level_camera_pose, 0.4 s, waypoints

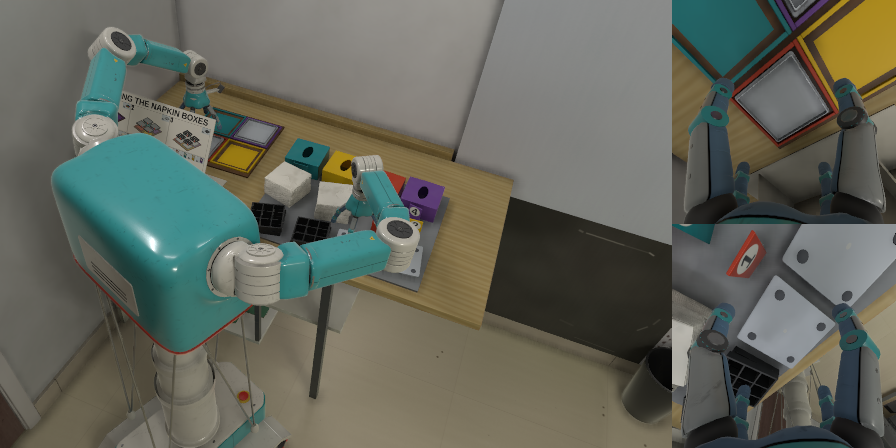R 164 1104 1109, 0 100 0, -38 0 -93, 126, tips 0 -72 123, 71 0 123, 0 72 123, -71 0 123. L -359 1101 1554, -1 100 -1, 98 1 -18, 126, tips 0 72 124, 73 0 123, 0 -73 123, -73 0 123. Base. Camera 2023, 7 70 71, 100 -9 0
R541776527500600500462500407126t500500500i500500500m500500500r500500500 L410775638499600499598501482126t500500500i500500500m500500500r500500500 B500500500

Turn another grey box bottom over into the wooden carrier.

R541795527500600500462500407126m500500501
